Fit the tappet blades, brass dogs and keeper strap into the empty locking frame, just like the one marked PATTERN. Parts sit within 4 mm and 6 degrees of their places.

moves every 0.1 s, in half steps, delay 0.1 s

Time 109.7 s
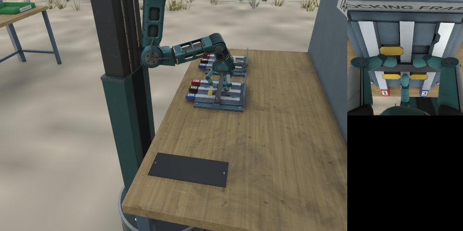C535 R549648525498600501432499427042t500470637i525515637m475514637e473595500

R494438497t500493506i508504508m492505508
R483436494t500489510i509505510m491505510
R473436492
R468440488
R470448490t500498502
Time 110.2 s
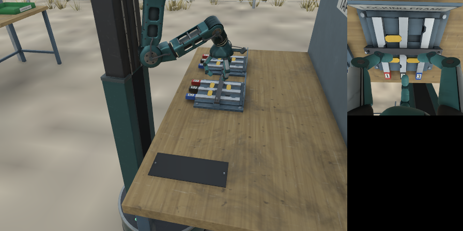C535 R545631523499600501432500427063t500460646i535520647m466520646e472595500

R479466493
R491482495t500500499
R498492498
hold
hold
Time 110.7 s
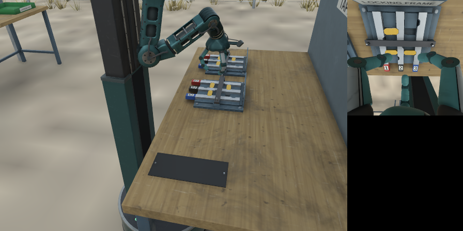C535 R541624522498600501432499427063t500460647i535520647m465520647e471595500

hold
hold
hold
hold
hold
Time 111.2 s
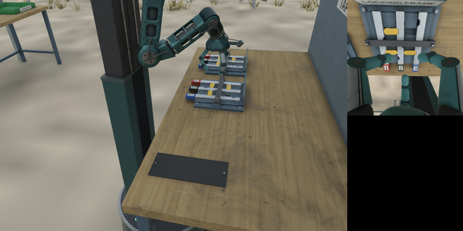C535 R541624522498600501432499427063t500460647i535520647m465520647e471595500

hold
hold
hold
hold
hold
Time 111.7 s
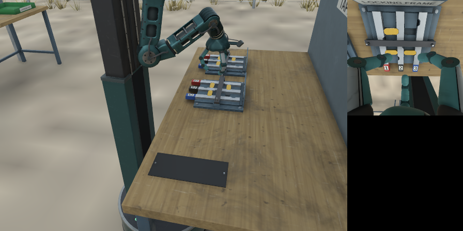C535 R541624522498600501432499427063t500460647i535520647m465520647e471595500

done
